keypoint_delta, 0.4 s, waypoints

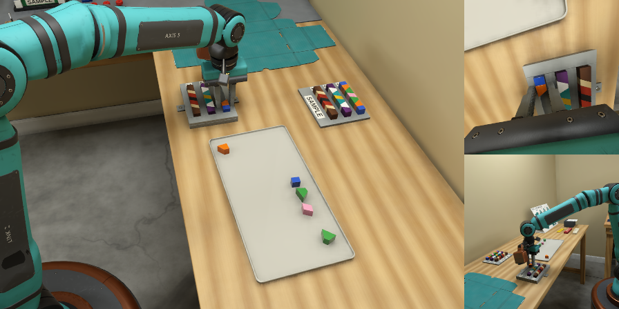R -22 722 882, 0 100 0, -97 0 -23, 26. Camera 758, 0 73 69, 100 0 0

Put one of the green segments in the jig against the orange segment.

R525467459503501503495501498
